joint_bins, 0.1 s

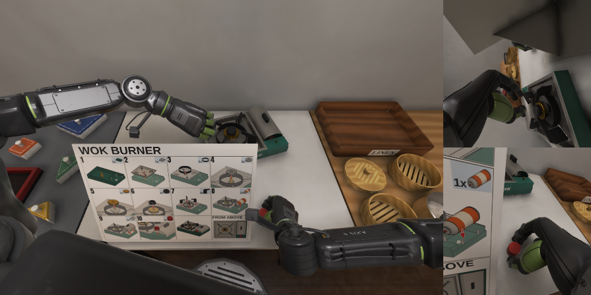R joints 59 33 -114 131 1 -89 133, 320 -53 17, 9 31 -95, 97 -25 1, 33, tips 15 23 124, 23 70 126, 7 72 125, -10 40 66, -21 39 60. L joints 75 65 -89 105 130 -40 -121, 476 167 169, 61 -37 -71, 50 86 -2, 16, tips 15 -31 124, 23 -63 125, 6 -62 125, -10 -41 66, -21 -39 60. Torso joints 472. Base. Head 15 53. Camera 95 21 612, 58 16 -80, 26 -97 0

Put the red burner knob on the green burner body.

128 128 128 128 128 128 128 65 128 128 128 128 127 128 128 127 129 128 128 128 128 128 128 128 128 128 128 128 128 128 43 128 128 128 128 128 128 128 128 128 128 128 128 128 128 128 128 128 128 128 128 128
